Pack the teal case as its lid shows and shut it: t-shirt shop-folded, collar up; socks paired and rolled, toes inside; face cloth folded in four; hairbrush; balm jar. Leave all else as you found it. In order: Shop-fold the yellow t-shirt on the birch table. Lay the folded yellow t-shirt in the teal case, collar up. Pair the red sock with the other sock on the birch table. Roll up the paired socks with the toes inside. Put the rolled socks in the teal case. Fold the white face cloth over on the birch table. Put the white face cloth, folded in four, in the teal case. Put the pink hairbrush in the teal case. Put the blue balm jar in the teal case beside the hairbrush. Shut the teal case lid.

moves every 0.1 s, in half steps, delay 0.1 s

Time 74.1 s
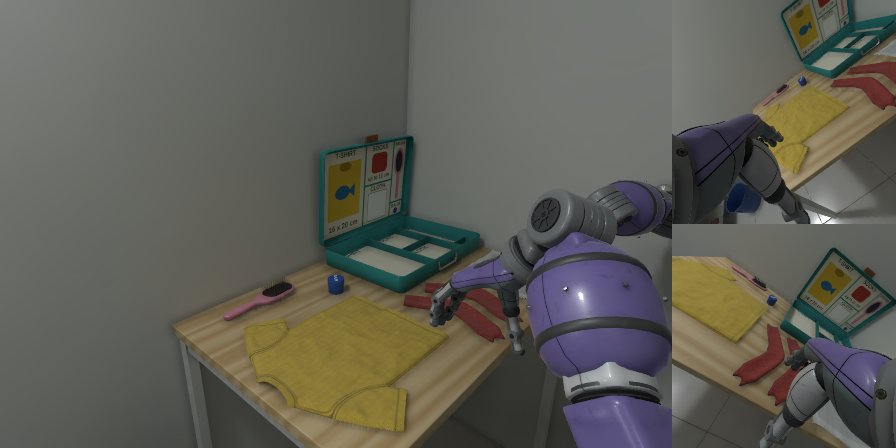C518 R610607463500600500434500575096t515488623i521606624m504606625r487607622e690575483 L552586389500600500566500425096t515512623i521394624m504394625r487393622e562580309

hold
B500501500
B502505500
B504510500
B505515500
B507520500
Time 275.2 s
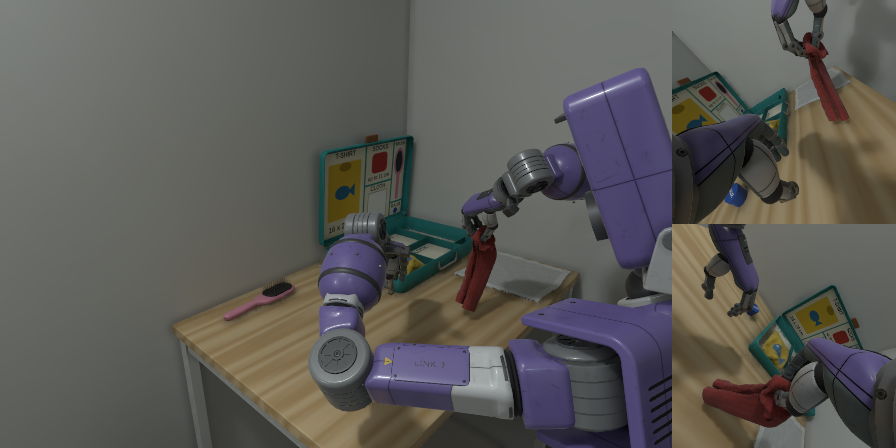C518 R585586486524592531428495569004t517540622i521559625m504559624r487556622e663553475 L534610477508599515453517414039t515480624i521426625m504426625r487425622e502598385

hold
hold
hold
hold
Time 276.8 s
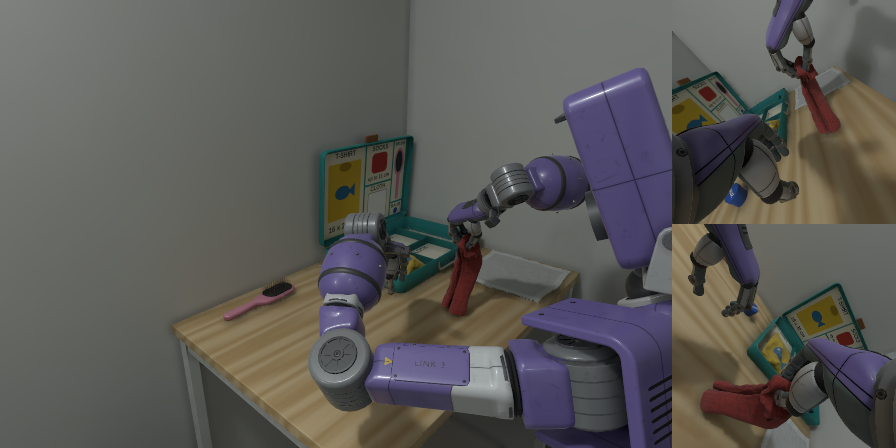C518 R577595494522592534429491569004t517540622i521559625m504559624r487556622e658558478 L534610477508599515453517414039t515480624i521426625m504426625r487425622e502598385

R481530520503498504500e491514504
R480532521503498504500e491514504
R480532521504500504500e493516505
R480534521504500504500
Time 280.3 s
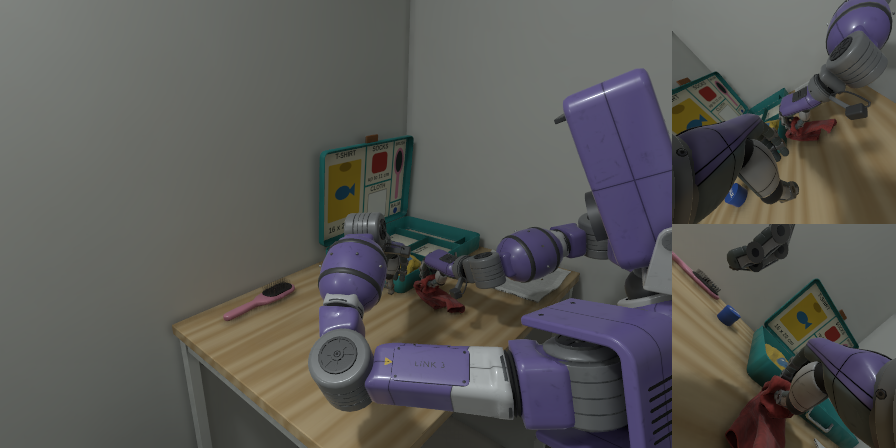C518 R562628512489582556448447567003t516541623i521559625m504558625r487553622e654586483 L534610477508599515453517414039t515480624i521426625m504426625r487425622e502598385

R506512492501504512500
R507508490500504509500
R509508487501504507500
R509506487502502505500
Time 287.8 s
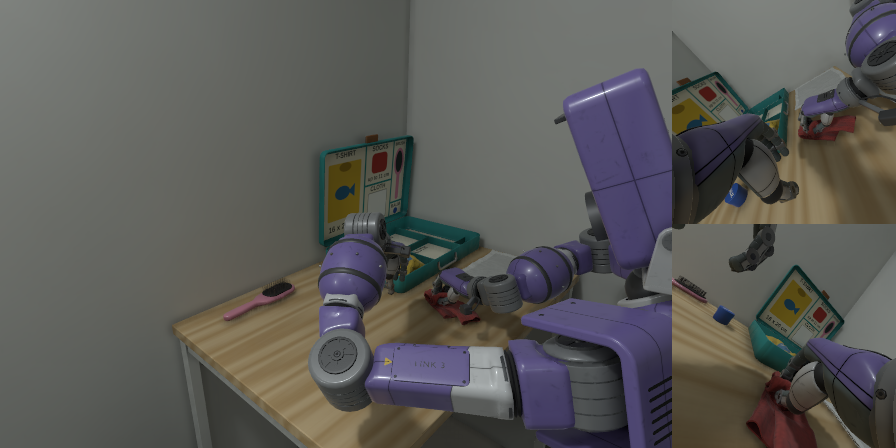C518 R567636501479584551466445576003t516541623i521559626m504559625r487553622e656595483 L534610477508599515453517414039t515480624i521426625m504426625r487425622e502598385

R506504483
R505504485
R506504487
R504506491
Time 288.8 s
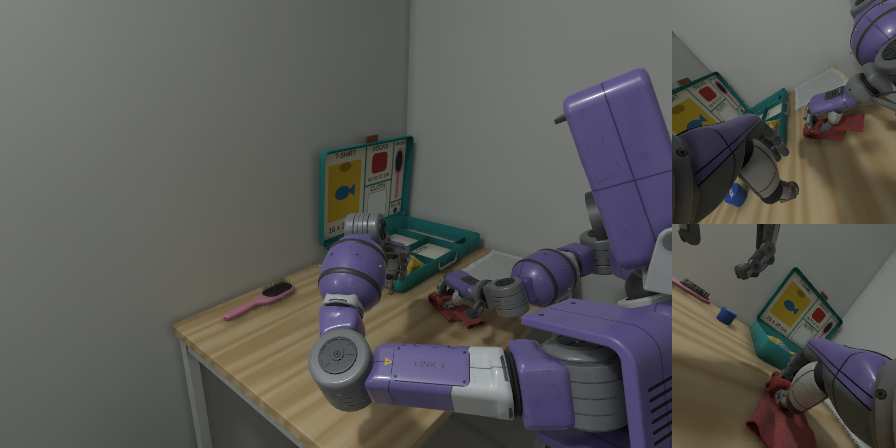C518 R569636497479584551466445576003t516541623i521559626m504559625r487553622e657596482 L534610477508599515453517414039t515480624i521426625m504426625r487425622e502598385

R500480500504502500500t501509497e496490500
R499478502506502501500e496492500
R498478504506502501500e497492501
R497478505506502501500e497492501
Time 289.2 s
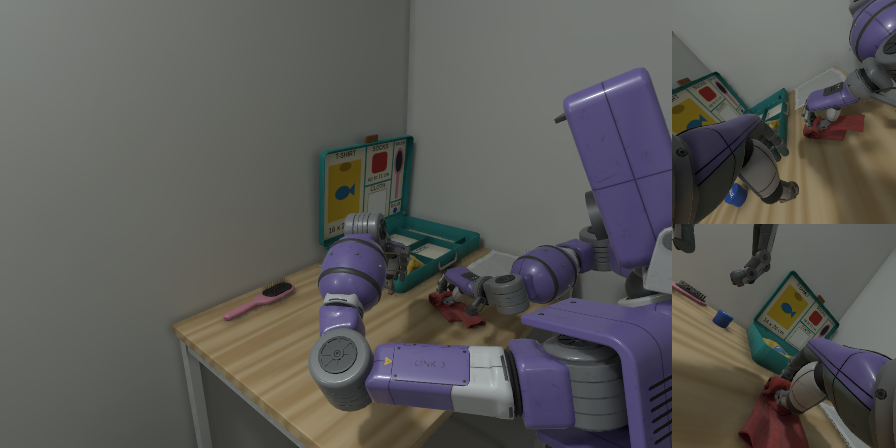C518 R569632498480582553467443575003t516541623i521559625m504559625r487553622e656593483 L534610477508599515453517414039t515480624i521426625m504426625r487425622e502598385

R496482507506502501500e497492501
R496484509507502499500e493490501
R495486515507502499500e496492500
R491488522507500499500e494492499
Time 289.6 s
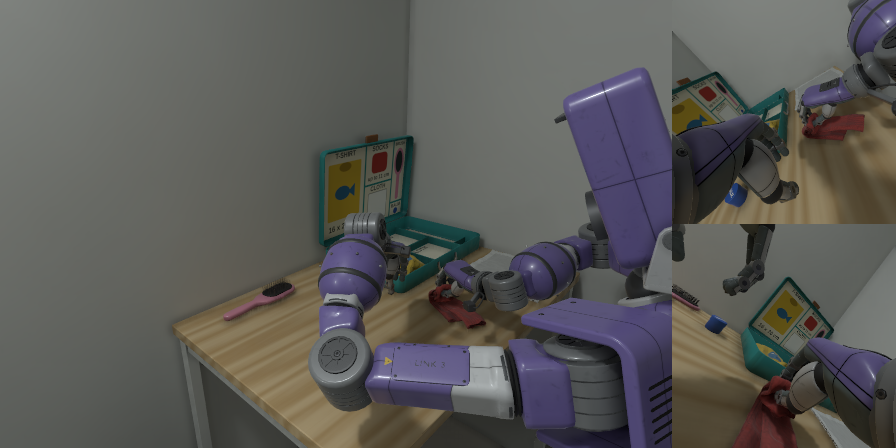C518 R568627499481579558468439572003t516541623i521559626m504559625r487553622e654591483 L534610477508599515453517414039t515480624i521426625m504426625r487425622e502598385

R489490526509500500500
R488496528509502500500
R488498528507502499500
R491506527504500500500
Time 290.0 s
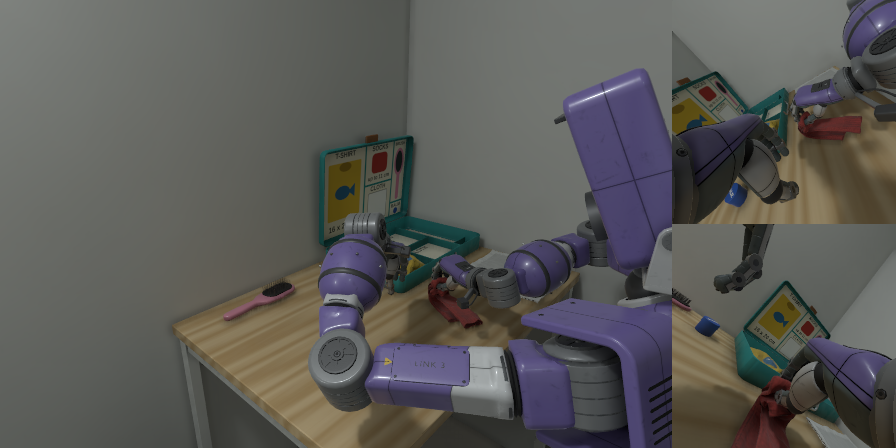C518 R566626505482576563468435569003t516541623i521559626m504559625r487553622e653591482 L534610477508599515453517414039t515480624i521426625m504426625r487425622e502598385

R494510521504500502500
R495514515504500502500
R496518507501500503500
R499518502
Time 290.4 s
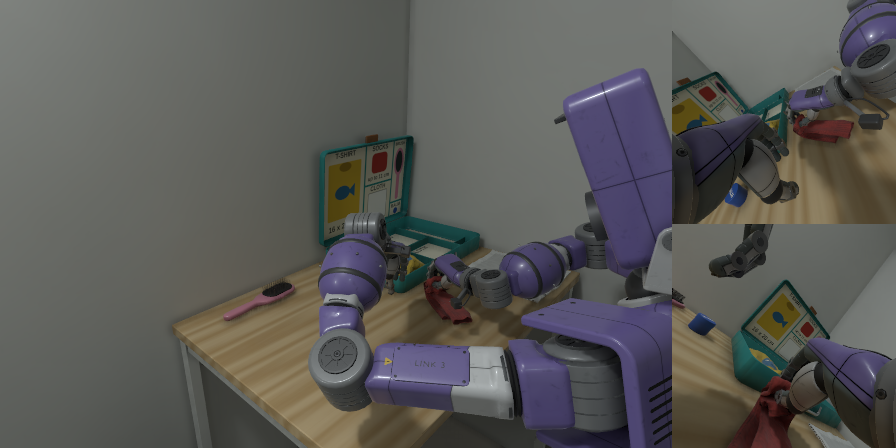C518 R565628510481574565469433567003t516541623i521559626m504559625r487553622e653593482 L534610477508599515453517414039t515480624i521426625m504426625r487425622e502598385

R503518499498502504500e496506498
R502518496
hold
hold
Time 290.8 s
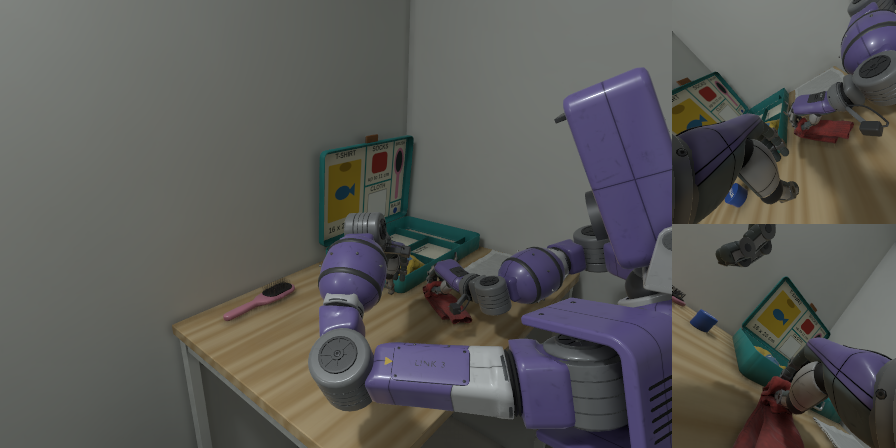C518 R565632509480574564470433568003t516541623i521559626m504559625r487553622e652595482 L534610477508599515453517414039t515480624i521426625m504426625r487425622e502598385

R500502500
hold
R500500500
hold
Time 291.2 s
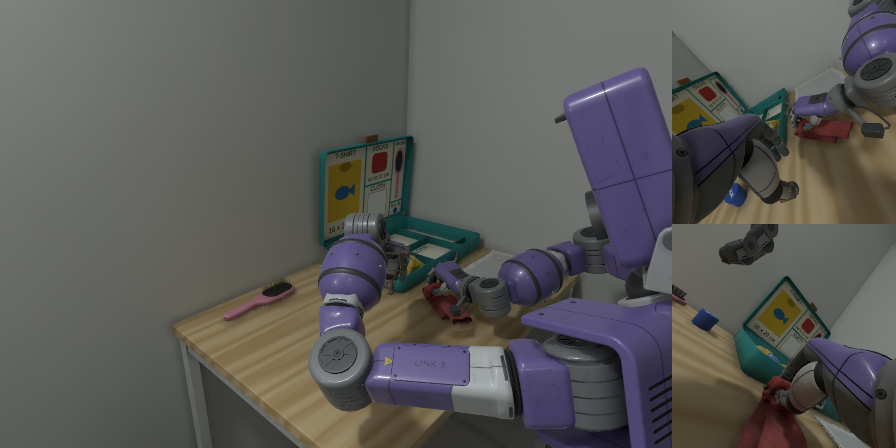C518 R565632509480574564470433568003t516541623i521559626m504559625r487553622e652595482 L534610477508599515453517414039t515480624i521426625m504426625r487425622e502598385

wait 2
R500498500
hold
R500500500
hold
R501502498
R503502495499502502500
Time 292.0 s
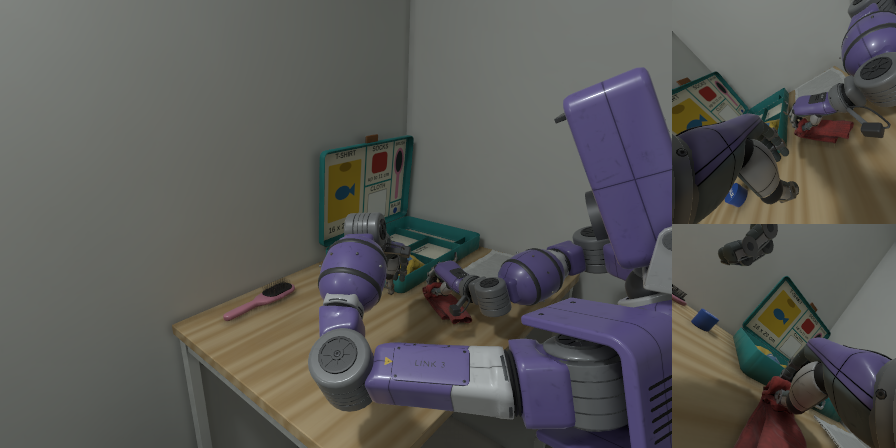C518 R565632509480574564470433568003t516541623i521559626m504559625r487553622e652595482 L534610477508599515453517414039t515480624i521426625m504426625r487425622e502598385

R503502490
R503502490499500502500
R504502488499500502500
R504502488
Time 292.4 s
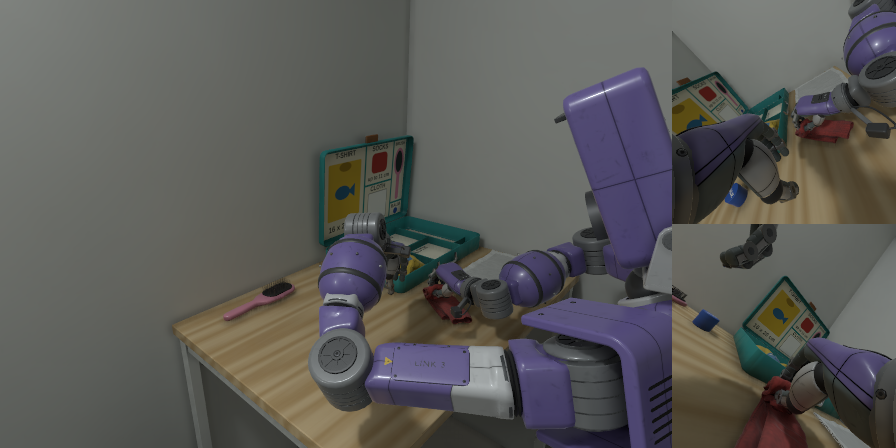C518 R565632507480574564472433569003t516541623i521559626m504559625r487553622e653596482 L534610477508599515453517414039t515480624i521426625m504426625r487425622e502598385

R504502487501502503500
R504502487
R503502486499500502500
R505502485
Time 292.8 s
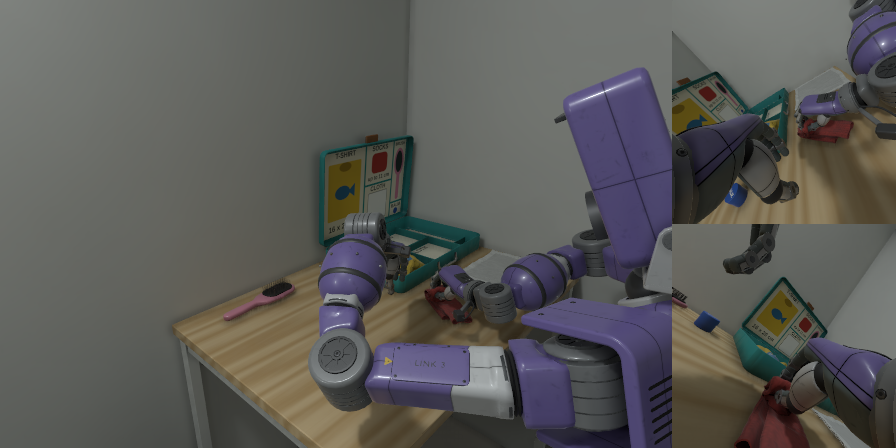C518 R566633504479574564473433569003t516541623i521559626m504559625r487553622e652597482 L534610477508599515453517414039t515480624i521426625m504426625r487425622e502598385

R505502485e496496500
R504502487
R504502488499502502500
R504502488
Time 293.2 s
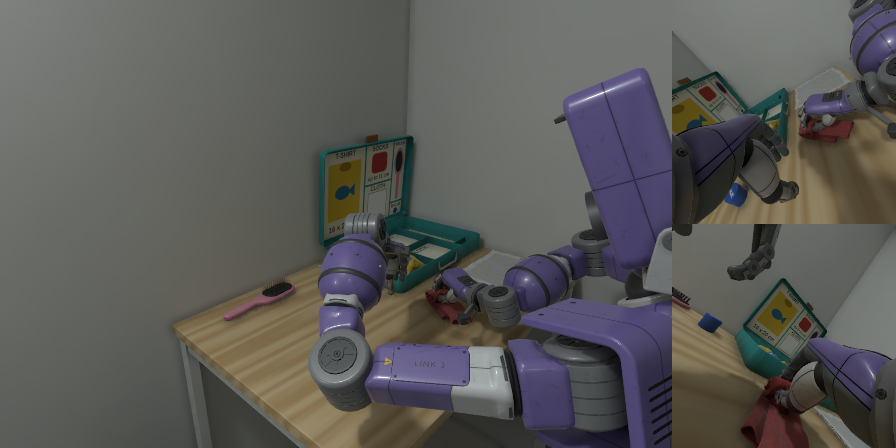C518 R567633501479574564474433569003t516541623i521559626m504559625r487553622e652596482 L534610477508599515453517414039t515480624i521426625m504426625r487425622e502598385

R502500487
R503500490
R502502492
hold
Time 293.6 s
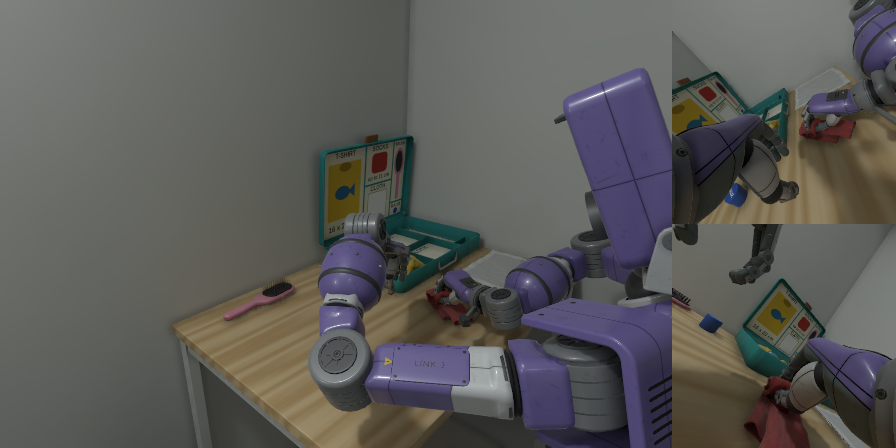C518 R568633499479574564475433570003t516541623i521559626m504559625r487553622e651598482 L534610477508599515453517414039t515480624i521426625m504426625r487425622e502598385

R500500500
hold
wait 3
R500500500494500499500t501508497
R500500500487500496500t500502499i500495498m500498499r500503500
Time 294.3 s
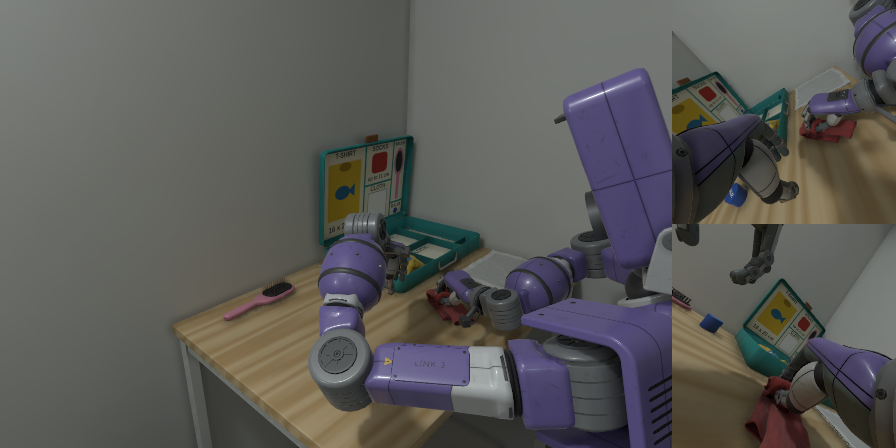C518 R568633499479575563474434570003t516541623i521559626m504559625r487553622e651598482 L534610477508599515453517414039t515480624i521426625m504426625r487425622e502598385

R501500498483500494500t500495501i500500499m500501500r500506500
R501500498482500496500t499493501i500502500m500502500r500507500
R501500498482500496500t499492501i500504500m500504500r500506500
R500500500480500495500t500494501r500504500e504486502
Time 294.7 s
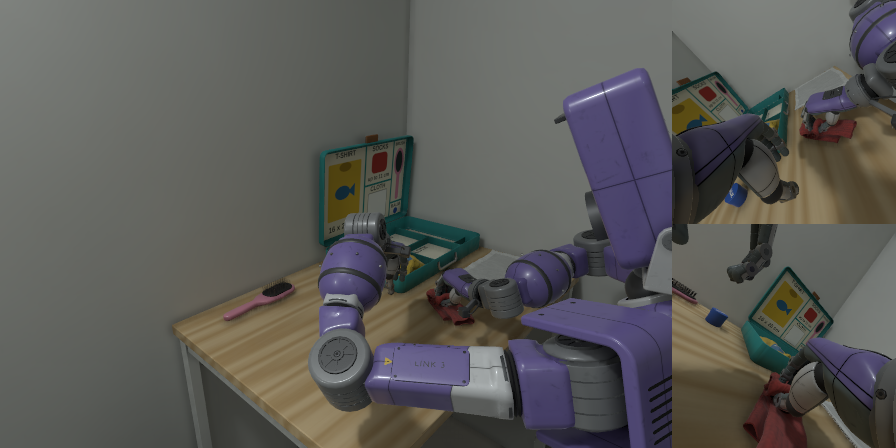C518 R568634498482583553472444578011t515535624i521560625m504560625r487560622e653597482 L534610477508599515453517414039t515480624i521426625m504426625r487425622e502598385

R500500500481500493500t500496500i500503500m500503500r500504500
R501500498481502493500m500502500r500503500
R501500498479502494500t500497500i500503500m500503500r500504500
R499498497479502494500
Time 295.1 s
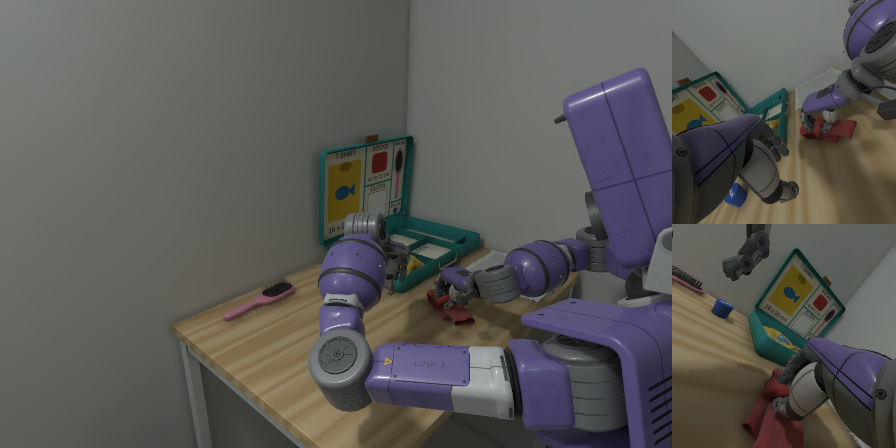C518 R568634497487591539471459586020t515529624i521564625m504565625r487565622e653594482 L534610477508599515453517414039t515480624i521426625m504426625r487425622e502598385

R501498498478500491500t500496500i500504500m500504500r500504500
R499500497478500491500r500502500
R501500498479502494500t500495500i500504500m500504500r500504500
R501498498480502495500t500497500i500502500m500502500r500502500e496486500
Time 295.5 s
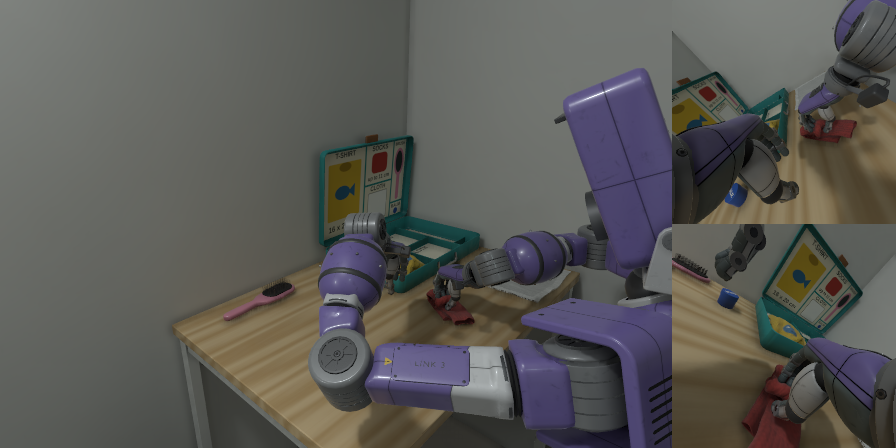C518 R569634496492597523470476592029t515525624i521569625m504569625r487569622e653593482 L534610477508599515453517414039t515480624i521426625m504426625r487425622e502598385

R501498498483502494500t500496500i500504500m500504500r500504500
R501498498485502495500
R501498498485502495500t500496500i500504500m500504500r500504500
R501498498487500496500i500502500
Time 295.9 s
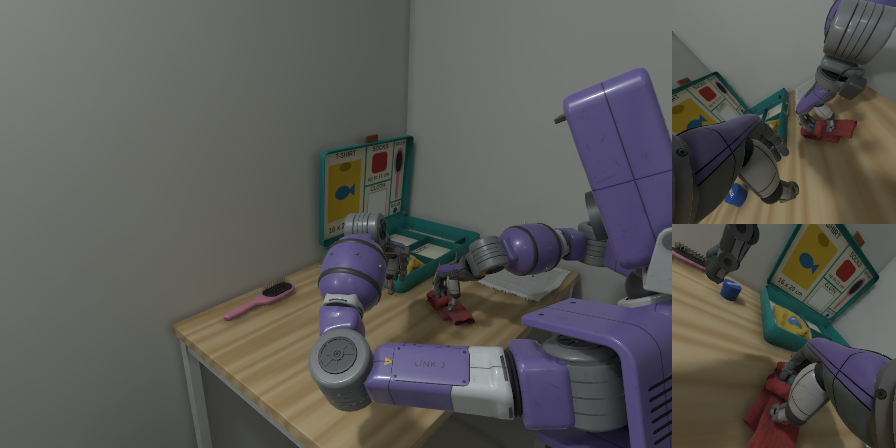C518 R569634495496599512470487595036t515522624i521573625m504573625r487573622e653591482 L534610477508599515453517414039t515480624i521426625m504426625r487425622e502598385

R501498498488500496500t500496500i500504500m500504500r500503500
R501498498488500496500
R499496497488502496500t501497500i500504500m500504500r500503500
R499498497490502497500
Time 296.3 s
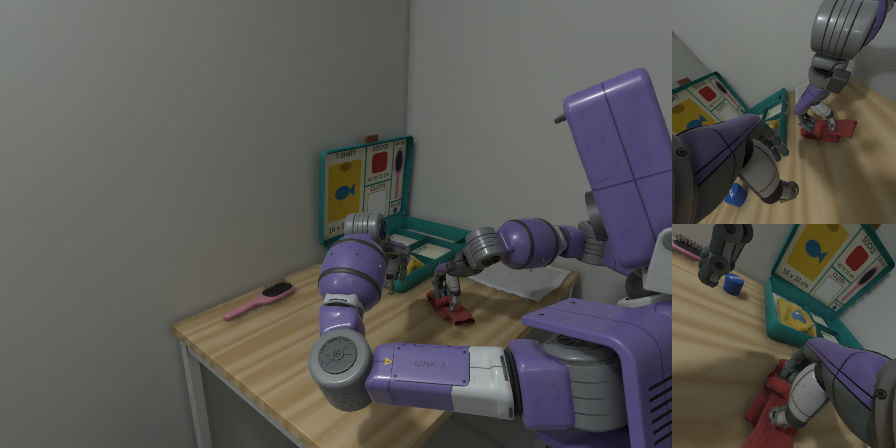C518 R569633495499600503470497595045t514518624i521577625m504577625r487576622e652591482 L534610477508599515453517414039t515480624i521426625m504426625r487425622e502598385

R500500500i500501500
Rt500499500i500499500m500499500
hold
R500500500
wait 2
Ri500499500m500499499
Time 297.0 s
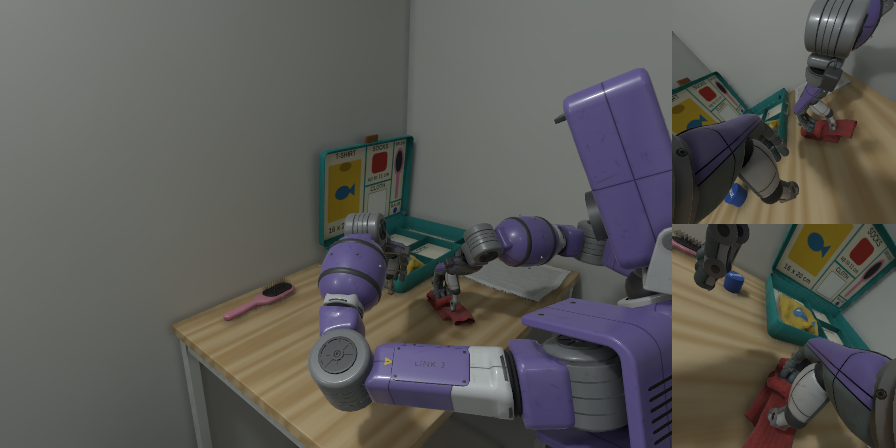C518 R569633494500600500471500596047t515516624i521577625m504578625r487578622e651591482 L534610477508599515453517414039t515480624i521426625m504426625r487425622e502598385

hold
Rm500499500
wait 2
R500494500m500501500
R499490502498500499500t500499500i501501500r500501500
R499486502496500498500
R498486504496500498500i500501500r500501500
R497486505496500498500
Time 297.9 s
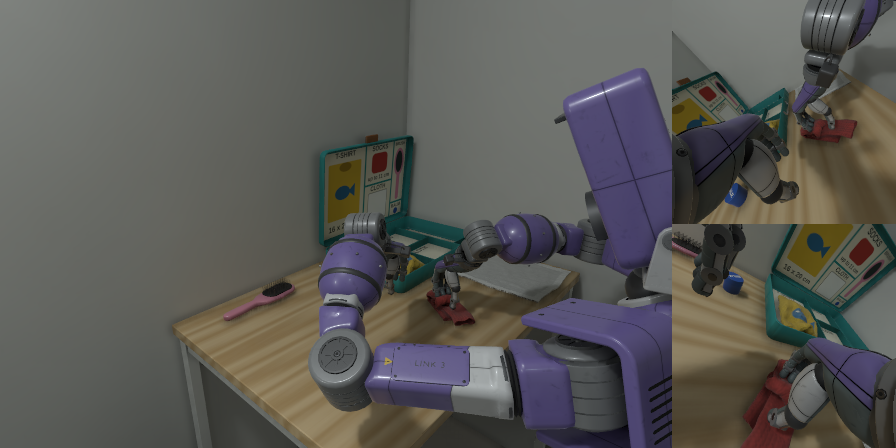C518 R569631495500600498471502596048t515515624i522578625m504579625r487579622e651589482 L534610477508599515453517414039t515480624i521426625m504426625r487425622e502598385

R497488505496500498500t500498500i500502500m500502500r500502500
R498490508i500502500
R496490512497500501500t500497500i500503500m500502500r500502500
R496492513496500500500m500502500r500502500
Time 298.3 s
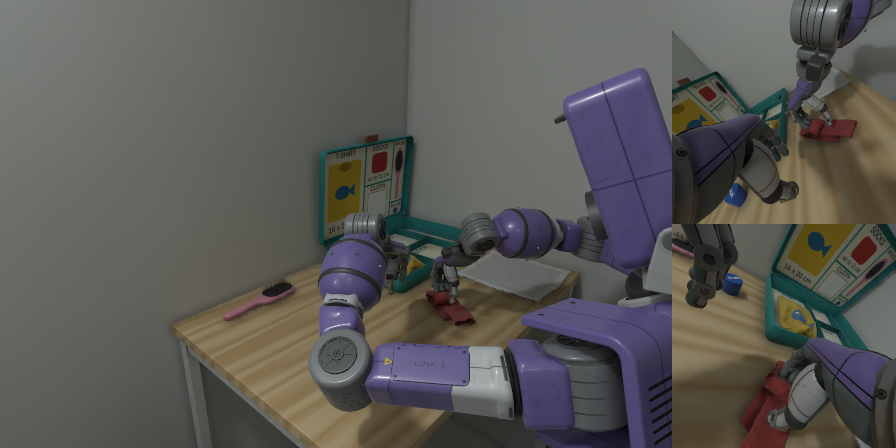C518 R569628496501600496471504596051t515514624i521580625m504580625r487580622e650588482 L534610477508599515453517414039t515480624i521426625m504426625r487425622e502598385

R496494513t500498500i500502500m500502500r500503500
R496496513498500499500t500498500m500502500
R496496513498500499500i500501500
R498498508
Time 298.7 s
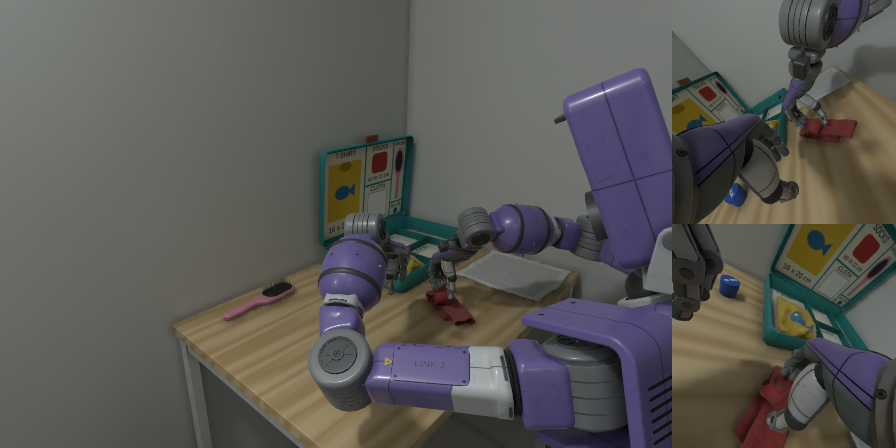C518 R568627499502600494471506595056t515511624i521582625m504583625r487583622e649588482 L534610477508599515453517414039t515480624i521426625m504426625r487425622e502598385

hold
hold
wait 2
R500502500
hold
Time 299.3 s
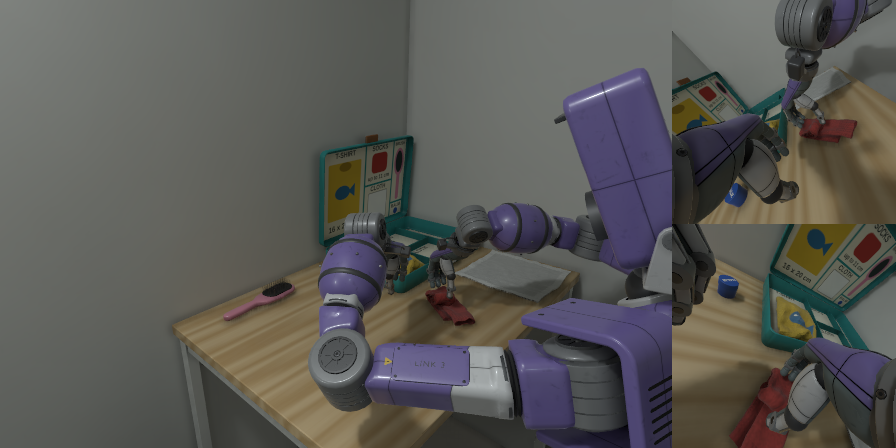C518 R567627500502600493471507595057t515511624i521582625m504583625r487584622e649588482 L534610477508599515453517414039t515480624i521426625m504426625r487425622e502598385

hold
hold
R497498510498500499500t500501500i500499500m500499500r500499500
R494498521495500497500t500503500i500498500m500497500r500497500
R490498529494500499500t500504500m500499500
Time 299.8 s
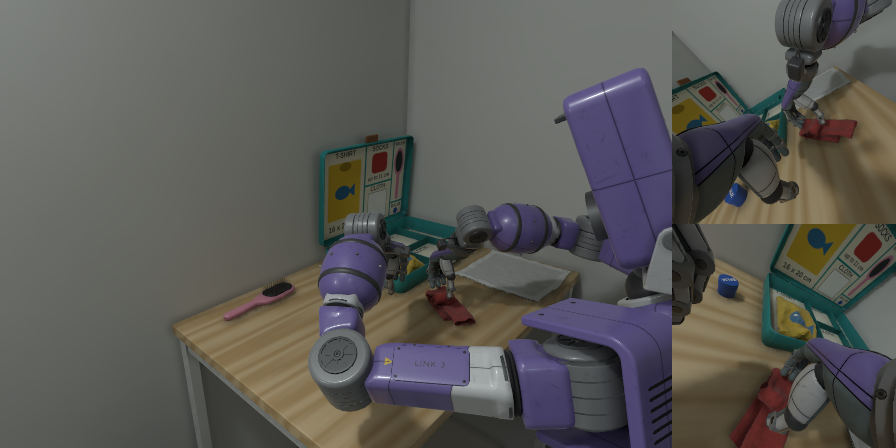C518 R567627500502600493471507595057t515511624i521582625m504583625r487583622e649588482 L534610477508599515453517414039t515480624i521426625m504426625r487425622e502598385

R490498529494500499500t500509500i500495500m500498500r500496500
R492498530494502499500t500501500i500499500m500500501e486490497
R493498528495502497500t500504500i500497500m500497500r500497500
R492498525493502496500t500501500m500498500
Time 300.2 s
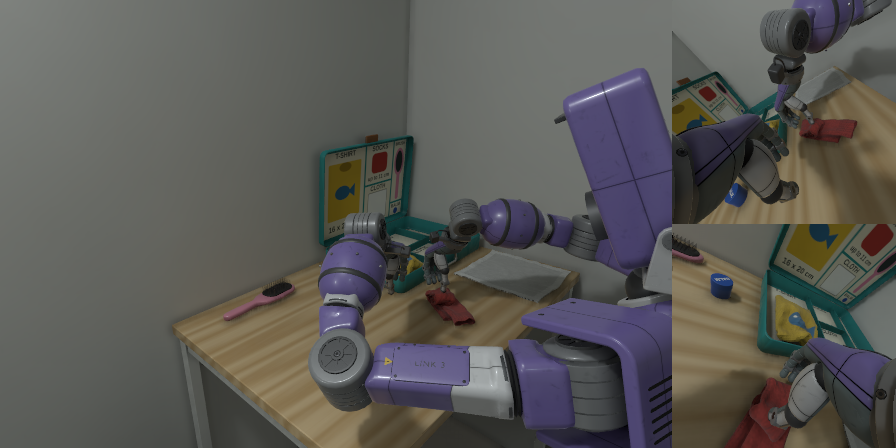C518 R566626506503599488471513595047t515517624i521579625m504581625r487579622e646587481 L534610477508599515453517414039t515480624i521426625m504426625r487425622e502598385

R494498521492500498500t500501500i500499500m500499500r500496500
R494500517492500498500t500506500i500496500m500498500
R496502512492502498500t500502500m500495500
R497504505t500503500i500498500m500498500
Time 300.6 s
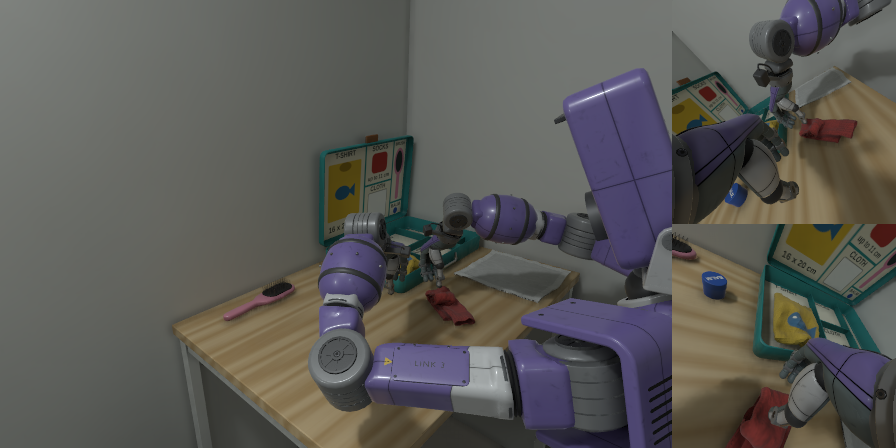C518 R564626511505598482472519594043t515519624i521576625m504579625r487575622e642586480 L534610477508599515453517414039t515480624i521426625m504426625r487425622e502598385

R499510502496500498500t500499500i500499500m500498500
R502518501496500498500m500498500
R500522500496500498500
R500526500
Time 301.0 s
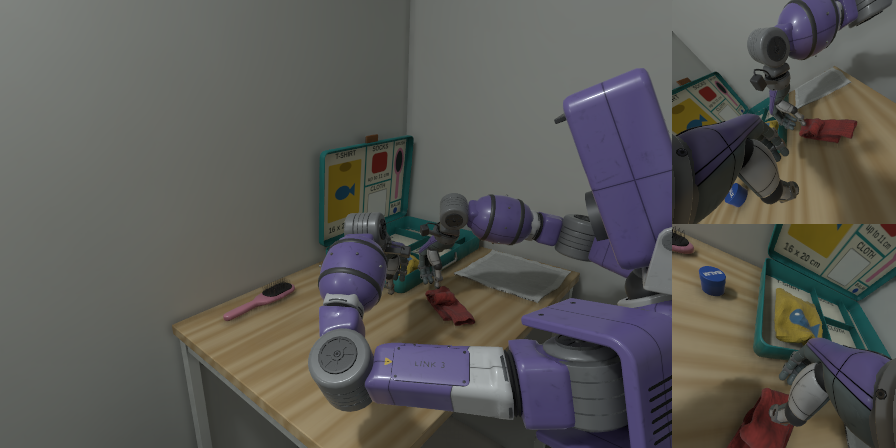C518 R564628511506597478473523594039t515521624i521574625m504575625r487575622e640587480 L534610477508599515453517414039t515480624i521426625m504426625r487425622e502598385

R501528498496500498500r500499500
R501526498
R501524498497500501500
R501516498
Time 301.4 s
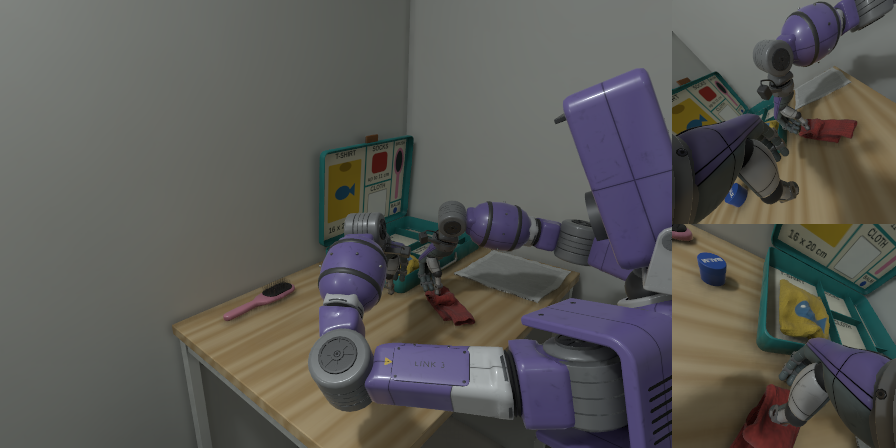C518 R564634511507597476473525593038t515520624i521573625m504574625r487574622e640589480 L534610477508599515453517414039t515480624i521426625m504426625r487425622e502598385

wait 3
Rt500501500
hold
R501502498498500499500r500496500
R502502496496500498500t500505499i500498500m500498499r500494500
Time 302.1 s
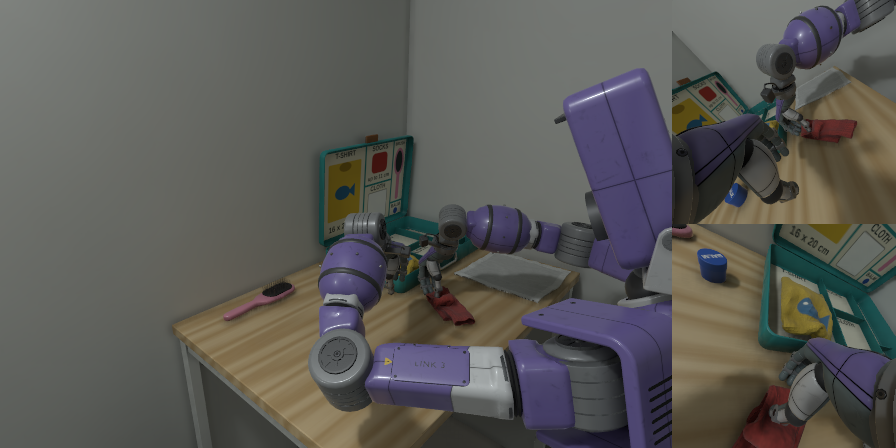C518 R564636511507597475473526593038t515521624i521573625m504574625r487573622e640591480 L534610477508599515453517414039t515480624i521426625m504426625r487425622e502598385

R502502496495500497500t501510498i500495499m500497499
R502502496495500497500t501511498i500494499m500496499
R501502494495500497500r500499500
R501500494492500498500t500505499i500496500m500497500r500498500
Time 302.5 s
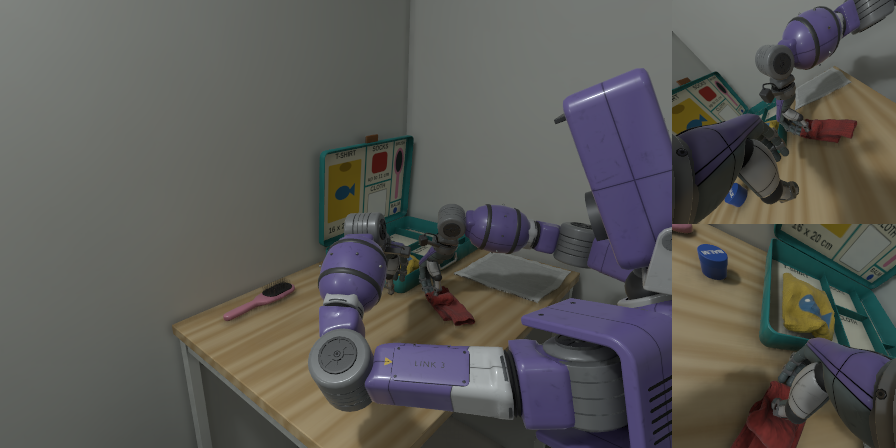C518 R565636510508595471474530592022t516531622i521567624m504570624r487568622e640591480 L534610477508599515453517414039t515480624i521426625m504426625r487425622e502598385

R500500496492500498500t500504500m500497500r500497500
R500500496492500498500t500503500i500497500m500497500r500497500
R500500496495500497500t500503500i500497500m500497500r500497500
R502500496495500497500t500503500i500497500m500497500r500497500
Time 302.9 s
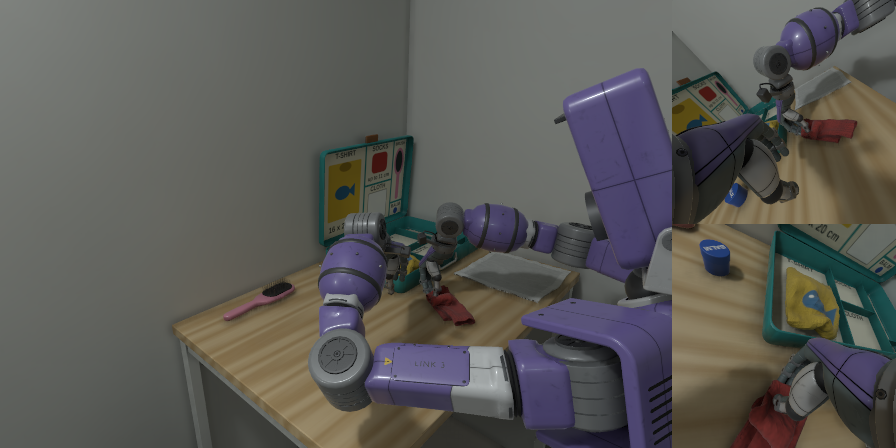C518 R565636509509594466474535590015t516535622i521564624m504566624r487565622e638591479 L534610477508599515453517414039t515480624i521426625m504426625r487425622e502598385

R502500496494500499500t500503499i500497499m500497500r500497500
R502500496494500499500t500503499i500497499m500497500r500497500
Rt500503500i500497500r500497500
Rt500502500m500498500
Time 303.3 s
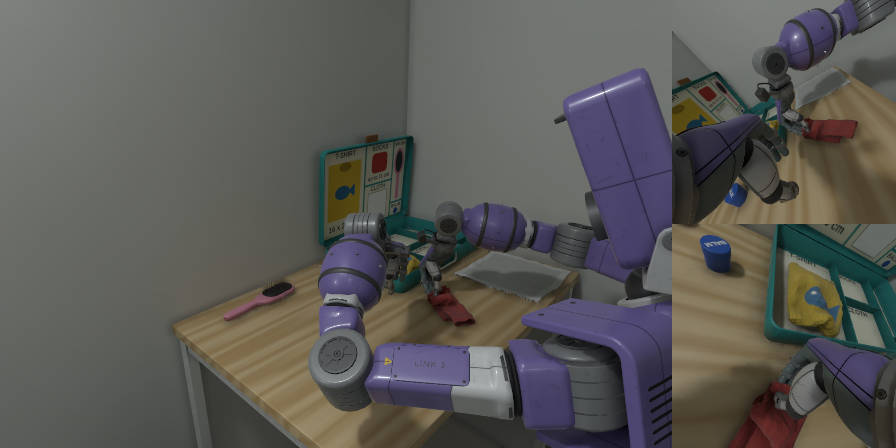C518 R565636508511592463475539589008t516538622i521560624m504562624r487561622e637591479 L534610477508599515453517414039t515480624i521426625m504426625r487425622e502598385

Rt500503500m500498500r500498500
Rt500503499i500497499m500497499r500498500
Rt500504499r500498500
Rm500498500r500498500
hold
Ri499497500
Rm500498500r500499500
Rt500504499i500496499
Rt500505499i500496499m500498499r500498500
Rm500498499
